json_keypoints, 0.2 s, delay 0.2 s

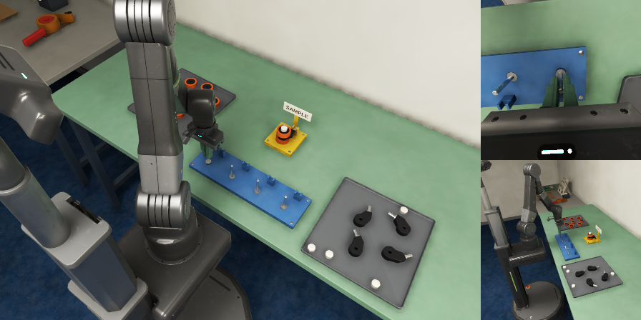R 346 99 63, 0 0 -100, 2 100 0, 7. Base. Camera -233 -420 982, 52 35 -78, 57 -82 1
{"arm": {"points": [346.2, 99.2, 183.2, 346.0, 85.4, 63.2, 346.5, 112.4, 63.1]}, "base": [0.0, 0.0, 0.000]}

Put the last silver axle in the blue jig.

{"arm": {"points": [346.0, 99.5, 175.5, 345.9, 89.2, 55.6, 346.3, 109.2, 55.5]}, "base": [0.0, 0.2, 0.000]}
